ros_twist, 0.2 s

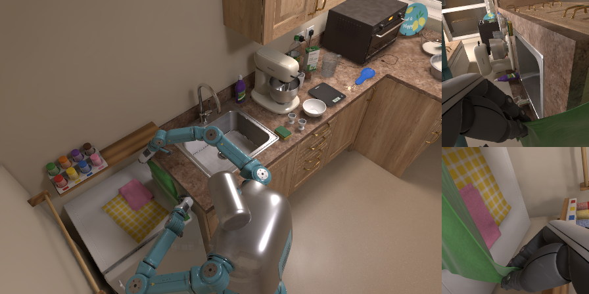R 724 -223 1046, 41 -30 -86, 45 89 -10, 0, tips 13 39 126, 19 51 126, 5 49 125. L 418 -71 1048, 73 -43 -54, 44 89 -12, 0, tips 15 -45 125, 25 -51 126, 4 -50 125. Base. Camera -193 579 2399, 32 -58 -75, -91 -41 -6

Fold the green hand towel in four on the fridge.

right_twist: {linear: {x: 0.026, y: 0.050, z: -0.070}, angular: {x: 0.00, y: 0.00, z: 0.00}}
right_gripper: {position: 0.000}
right_thumb: {thumb_x: 0.000, thumb_y: 0.000, thumb_z: 0.000}
right_index: {index_x: 0.000, index_y: 0.000, index_z: 0.000}
right_middle: {middle_x: 0.000, middle_y: 0.000, middle_z: 0.000}
left_twist: {linear: {x: 0.026, y: 0.050, z: -0.073}, angular: {x: 0.00, y: 0.00, z: 0.00}}
left_gripper: {position: 0.000}
left_thumb: {thumb_x: 0.000, thumb_y: 0.000, thumb_z: 0.000}
left_index: {index_x: 0.000, index_y: 0.000, index_z: 0.000}
left_middle: {middle_x: 0.000, middle_y: 0.000, middle_z: 0.000}
cmd_vel: {linear: {x: 0.000, y: 0.000}, angular: {z: 0.00}}
